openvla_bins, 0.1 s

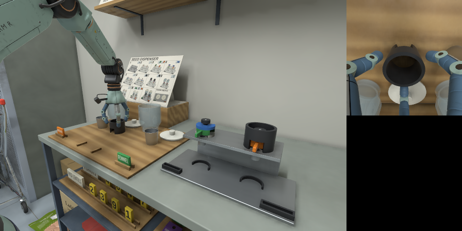R -270 28 839, 0 97 26, -42 -24 88, 84, tips 0 -50 147, 43 25 147, -43 25 147. Base. Camera 311, 0 -96 -26

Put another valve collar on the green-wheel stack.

128 130 128 128 128 128 150 128 128 128 128 128 128 128 128 128 128 128 128
